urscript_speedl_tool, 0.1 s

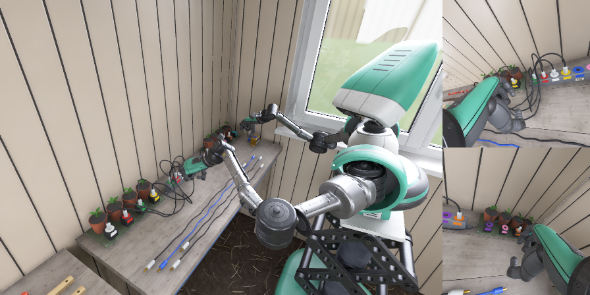R 153 596 1179, -20 98 4, -56 -15 82, 18, tips 17 23 107, 17 70 108, 7 43 74, -10 40 66, -22 40 59. L -97 596 769, -9 98 16, 99 11 -10, 18, tips 17 -24 106, 17 -70 107, 7 -44 74, -10 -40 66, -21 -39 59. Base. Camera 734, 2 50 87, 100 -3 0

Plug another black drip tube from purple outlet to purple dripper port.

speedl(in_tool([0.060, -0.053, 0.018, 0.11, -0.54, -0.46]), a=5) # right
rq_move(206) # right
set_thumb([0.000, 0.000, 0.000]) # right
set_index([0.000, 0.000, 0.000]) # right
set_middle([0.000, 0.000, 0.000]) # right
set_ring([0.000, 0.000, 0.000]) # right
set_little([0.000, 0.000, 0.000]) # right
speedl(in_tool([-0.222, -0.055, 0.009, -0.17, -0.57, 0.40]), a=5) # left
rq_move(205) # left
set_thumb([0.000, 0.000, 0.000]) # left
set_index([0.000, 0.000, 0.000]) # left
set_middle([0.000, 0.000, 0.000]) # left
set_ring([0.000, 0.000, 0.000]) # left
set_little([0.000, 0.000, 0.000]) # left
set_base([0.000, 0.000, 0.00])
